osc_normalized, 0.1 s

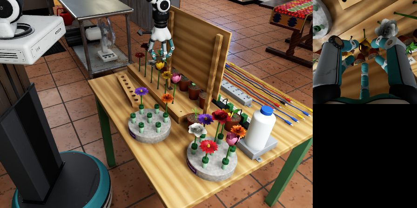R 603 262 1046, 0 0 -100, 73 68 0, 53, tips 0 -35 146, 33 -11 147, 20 28 146, -20 28 146, -33 -10 146. Base. Camera 669 -820 1578, -6 79 -61, 100 8 1

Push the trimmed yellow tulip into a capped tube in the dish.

[0.000, 0.000, -0.056, 0.000, 0.000, 0.000, 0.32, 0.000, 0.000, 0.000, 0.000, 0.000, 0.000, 0.000, 0.000, 0.000, 0.000, 0.000, 0.000, 0.000, 0.000, 0.000, 0.000, 0.000, 0.000]
